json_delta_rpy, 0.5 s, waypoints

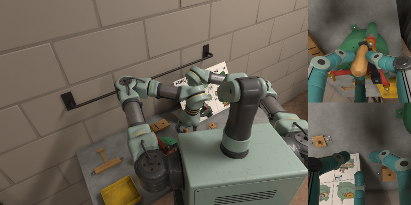R 518 -18 168, 0 0 -100, 23 97 0, 36, tips 0 -26 147, 22 13 147, -22 13 147. L 362 59 193, 16 14 -98, -81 -55 -21, 20, tips 0 19 146, 15 -8 146, -16 -8 146. Base. Camera -305 191 876, 81 0 -59, -7 -99 -10

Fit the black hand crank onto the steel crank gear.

{"right": {"position": {"x": 0.2, "y": 0.7, "z": 0.3}, "rotation": {"roll": 0.0, "pitch": -0.3, "yaw": 0.3}, "thumb": {"thumb_x": 0.0, "thumb_y": 0.0, "thumb_z": 0.2}, "index": {"index_x": 0.3, "index_y": 0.2, "index_z": 0.1}, "middle": {"middle_x": 0.3, "middle_y": 0.3, "middle_z": 0.1}}, "left": {"position": {"x": -0.3, "y": -0.1, "z": 0.9}, "grip": 0.29, "thumb": {"thumb_x": 0.0, "thumb_y": 11.3, "thumb_z": 0.3}, "index": {"index_x": 11.3, "index_y": -7.0, "index_z": 0.4}, "middle": {"middle_x": -10.2, "middle_y": -6.8, "middle_z": 0.2}}, "base": {"forward": 0.0, "left": 0.3, "turn_left": 0.0}}
